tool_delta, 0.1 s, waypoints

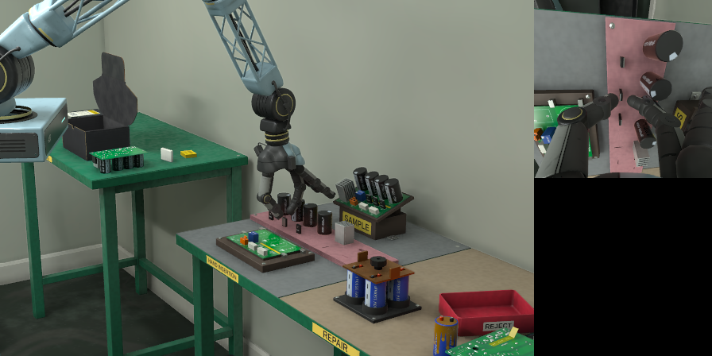R 44 688 2135, 10 99 6, 85 -12 52, 14, tips 0 -20 176, 30 125 157, 0 17 178, -30 124 158. Base. Camera 748, 0 27 96, 100 0 0

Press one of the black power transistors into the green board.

R498497512500500500499t500501500i500500500m500500499r500501499 B500500500
